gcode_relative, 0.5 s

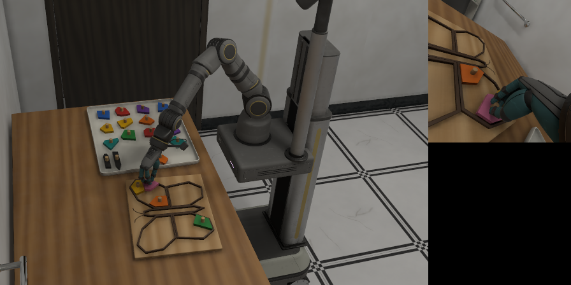R 515 226 842, 2 6 -100, 84 55 5, 4, tips 13 29 104, 20 45 106, 5 48 105. Base. Camera 794 1642 2053, -27 -76 -59, -96 29 6

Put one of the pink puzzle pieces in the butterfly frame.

G91 G1 X2.4 Y-3.1 Z-2.0 A0.0 B0.0 C0.0 S2.0
M100 (thumb) -0.4 -8.2 2.4
M100 (index) 0.9 2.5 2.1
M100 (middle) 0.2 2.3 1.5
